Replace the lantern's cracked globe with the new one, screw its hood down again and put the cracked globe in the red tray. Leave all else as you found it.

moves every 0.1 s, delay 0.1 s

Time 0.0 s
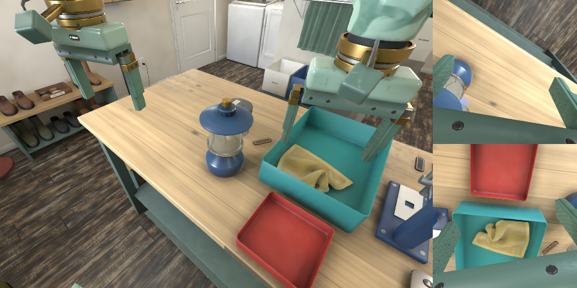C542 R545556310500600500406500535110e602508265 L453550334500600500406500535110e392516302 E521542

hold
L500500499 E490501
E464504
R500499499 E431507
R500499499 L500499500 E403510
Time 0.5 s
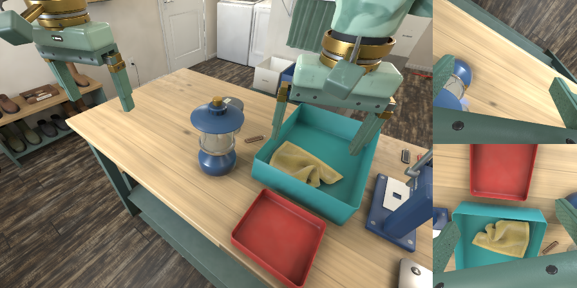C542 R535556315500600500403500523110e596508277 L440549327500600500403500523110e384516288 E513543

E392511
E401511
E429508
hold
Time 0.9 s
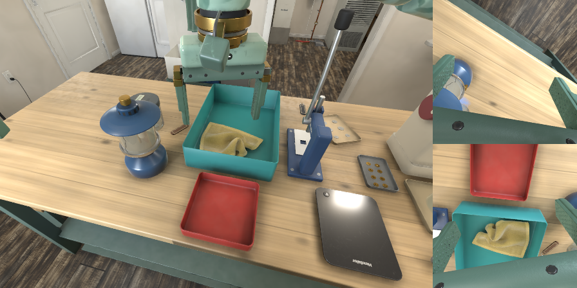C545 R496555321500600500402500481110e568507312 L405548294500600500402500481110e370515235 E489545

hold
hold
hold
hold
hold
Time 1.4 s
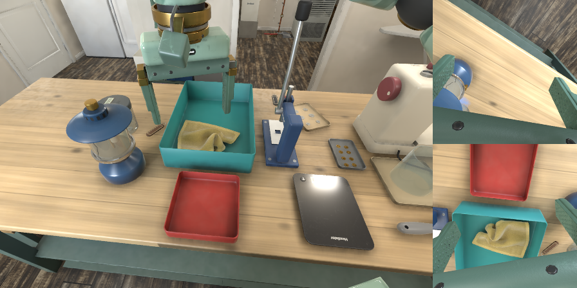C545 R491554321500600500403500476110e563507316 L402548289500600500403500475110e370514228 E486546

hold
B502504496
B506515485
B511529470
B516541458
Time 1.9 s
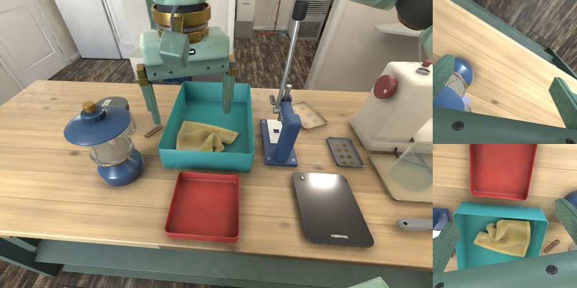C545 R491554321500600501403500476110e562507316 L401548289499600500403499475110e368514228 E486546

B520549450
B521552447
B521550449
B518543455
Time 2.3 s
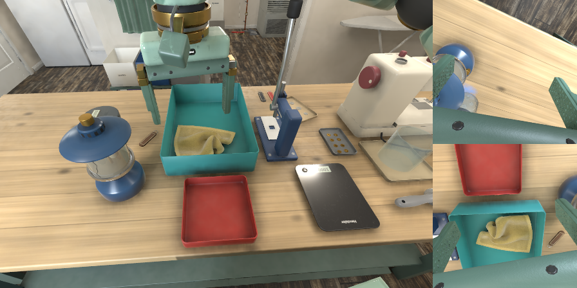C545 R491554321500600500403500476110e565507317 L402548289500600500403500475110e373514225 E486546

B513533466
B508520479
hold
hold
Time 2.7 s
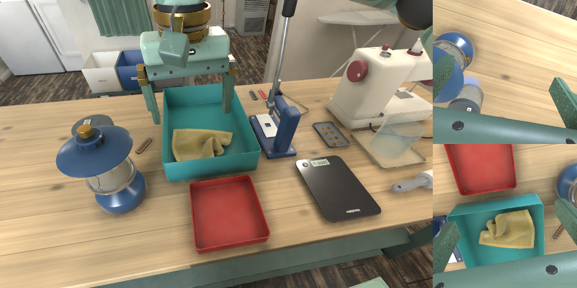C545 R491554321500600500403500476110e564507316 L402548289500600499403500475110e370514228 E486546

hold
hold
hold
hold
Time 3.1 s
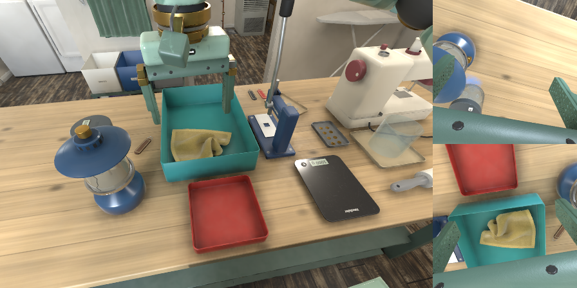C545 R491554321500600500403500476110e564507316 L402548289500600500403500475110e370514228 E486546

hold
hold
hold
hold
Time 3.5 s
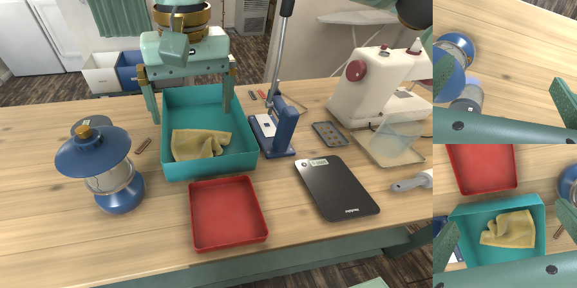C545 R491554321500600500403500476110e563507316 L402548289500600500403500475110e370514228 E486546

R502500499498510500460 L505502507500508500460
R505501499497521500460 L512505516500518500460
R508501499495532500460 L519509526500527500460
R509502499493540500460 L525511534500535500476
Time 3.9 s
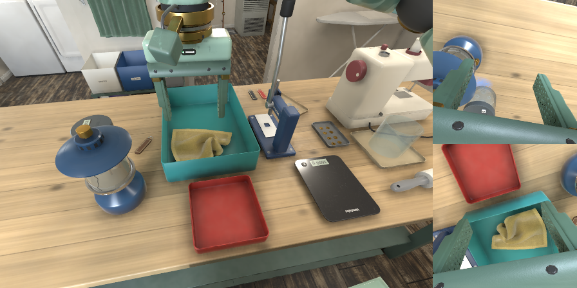C545 R493555321500600496400500505070e565509317 L406550295500600499400500499053e371514235 E486546

R508502499492545502460 L527513538501540500500
R508502498492546503460 L528513539501541500500
R508501498493547504486 L529513538501542500500
R508501500495547505500 L529513538501542500500
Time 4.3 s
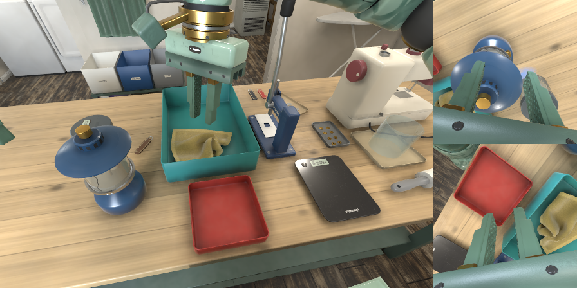C545 R497556320487598488432500574018e573516318 L420557314500600499423500564046e378518254 E486546

R508502501496547506500 L526513536501539500500
R507502501496547507500 L523511532501535500500
R507501502498547508500e525520498 L517508524501526500500
R508501502499547508500e522518496 L511505515501517500500e508506511
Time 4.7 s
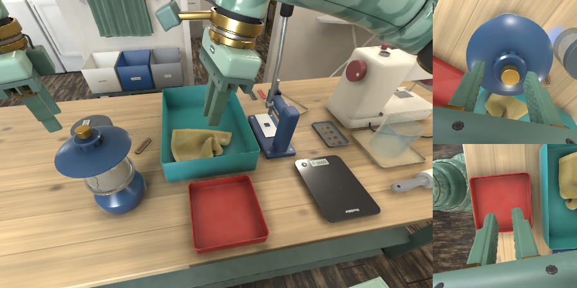C545 R499556321472596497488499599018e584524317 L428561325500600499456501590046e388524269 E486546

R508501503500545508500 L505502506501508500500e506508507
R507500503502541507500
R506501502502531505500 L500500500
R504501501501520503500
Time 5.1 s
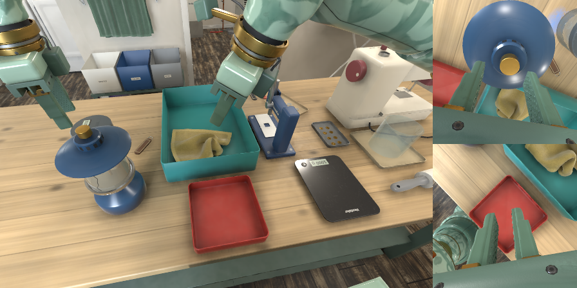C545 R503557323466592519548500588018e591527316 L429562328500600500463500593046e389527271 E486546

R502500501500510501500 L500500500
hold
R500500499500501500500
R500500499
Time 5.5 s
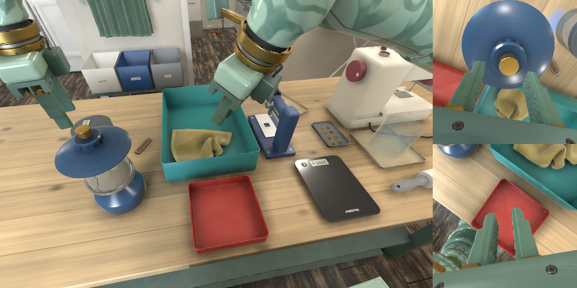C545 R503557323467592521554500584018e591527316 L429562327500600500463500593046e389527271 E486546

hold
L500500500500502500500
L500500500500511500500
L500501500500522500500
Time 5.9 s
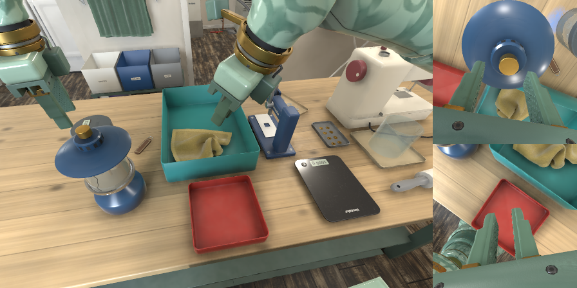C545 R503557323467592521554500584018e591527316 L429562328500600500474500597046e389527271 E486546

L501502500500534500500
L501503500500544500500e501508502
L501504501500550500500e502506503
L501503501501551500500e501505502
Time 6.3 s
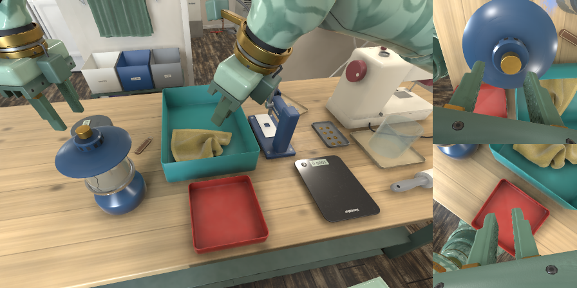C545 R503557323467592521554500584018e591527316 L430563328500600500531500595046e390531272 E486546

L500504501501552500500e500504501
L500503501501552500500e499502499
L500504500500552501500e501502501
L501504500500552501500e501504501
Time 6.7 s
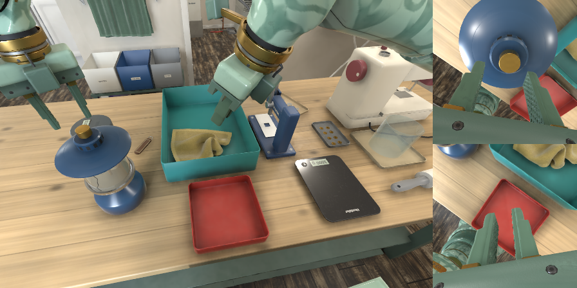C545 R503557323467592521554500584018e591527316 L430566329500600500593501537046e390533273 E486546

L501504501500552500500e500505500
L501503501500551500500e500504500
L500503501500551500500e500504500
L501504501500552500500e500505500
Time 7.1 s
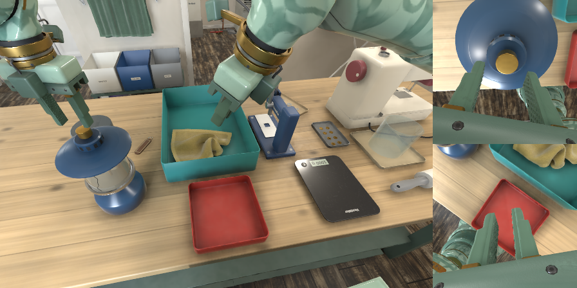C545 R503557323467592521554500584018e591528316 L430567329500600500595500470046e391534273 E486546

L501505501500552500500e500505500
L501506501500551500500e501508501
L501507501500545500500
L500509500500537500500
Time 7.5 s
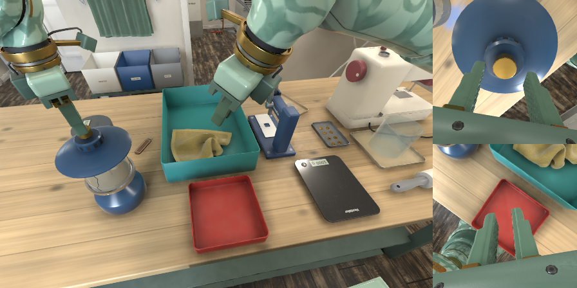C545 R503557323467592521554500584018e591527316 L430570330500600500543500410046e391538274 E486546

L500512500500522500500
L500513500
L500508499500501500500
L500502499
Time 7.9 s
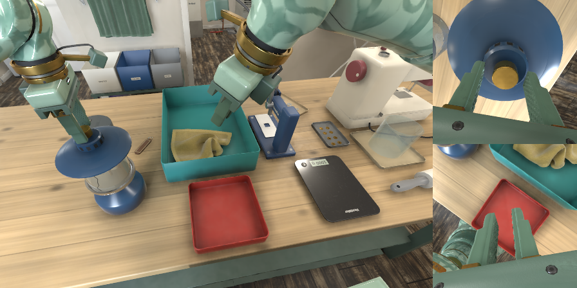C545 R503558323467592521554500584018e591528316 L430575330500600500531500405046e392544274 E486546

hold
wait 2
L500500500500500500460
L500500499500500500460
L500499499500500500465
